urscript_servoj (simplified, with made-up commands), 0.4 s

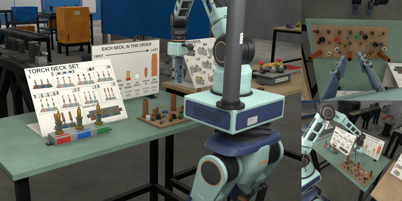R joints 12 33 -11 101 8 47 -42, 500 -174 173, 0 0 -100, -27 96 0, 39. Torso joints 430. Base. Camera -822 1045 586, 75 -60 -28, -62 -78 0
servoj([0.2104, 0.5800, -0.1878, 1.7559, 0.1390, 0.8213, -0.7393])
rq_move(184)
set_torso([0.430])
set_base([0.000, 0.000, 0.0000])

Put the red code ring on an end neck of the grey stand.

servoj([0.3688, 0.7162, -0.1450, 1.7926, 0.1548, 0.6450, -0.9352])
set_base([0.000, 0.000, -0.0001])
